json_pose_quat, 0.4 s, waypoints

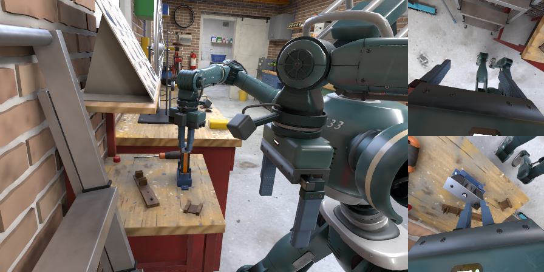R 428 -207 145, 1 -1 -100, -77 64 -1, 21. L 320 266 227, 0 0 -100, 0 -100 0, 110. Base. Camera 491 575 444, -15 -94 -32, -99 13 6
{"right": {"position": [0.428, -0.207, 0.145], "rotation": [0.003, -0.425, 0.905, -0.006], "gripper": 0.021}, "left": {"position": [0.320, 0.266, 0.227], "rotation": [0.000, 1.000, 0.000, 0.000], "gripper": 0.110}, "base": [0.000, 0.000, 0.000]}

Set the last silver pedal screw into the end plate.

{"right": {"position": [0.427, -0.206, 0.158], "rotation": [0.068, -0.435, 0.897, -0.033], "gripper": 0.025}}
